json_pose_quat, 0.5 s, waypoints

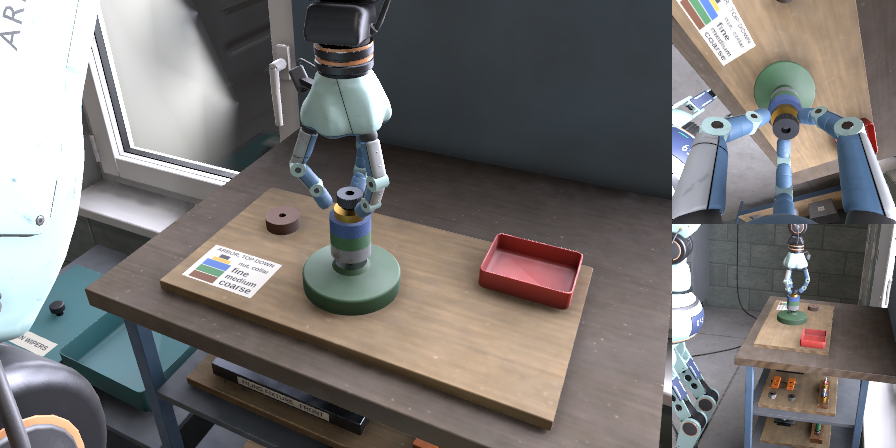R 452 37 147, 1 -1 -100, 55 -83 1, 37, tips 0 -26 147, 23 13 147, -23 13 147. Base. Camera -65 -233 494, 73 40 -55, 47 -88 -3
{"arm": {"position": [0.452, 0.037, 0.147], "rotation": [0.004, 0.958, 0.288, 0.002], "gripper": 0.037, "thumb": [0.000, -0.026, 0.147], "index": [0.023, 0.013, 0.147], "middle": [-0.023, 0.013, 0.147]}, "base": [0.000, 0.000, 0.000]}

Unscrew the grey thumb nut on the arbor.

{"arm": {"rotation": [0.003, 0.980, -0.200, 0.002], "gripper": 0.025, "thumb": [0.000, -0.019, 0.147], "index": [0.019, 0.011, 0.147], "middle": [-0.016, 0.010, 0.147]}}
